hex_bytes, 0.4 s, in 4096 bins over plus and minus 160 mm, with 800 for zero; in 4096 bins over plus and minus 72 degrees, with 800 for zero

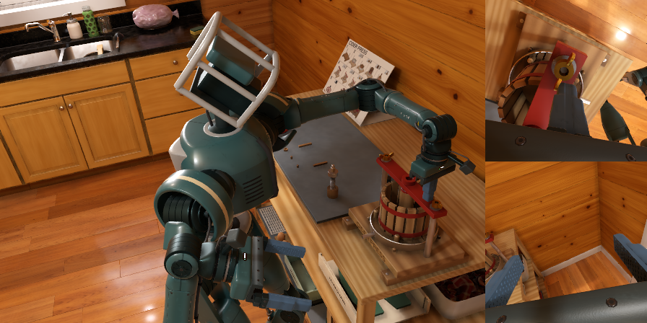R 41 608 529, 95 31 -3, -3 0 -100, 110. L 420 776 922, 0 100 0, -89 0 -45, 0. Base. Camera 1047, -6 55 83, 99 10 0

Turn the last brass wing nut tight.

8008008008008008000009686D08077FC807576FFF800800800
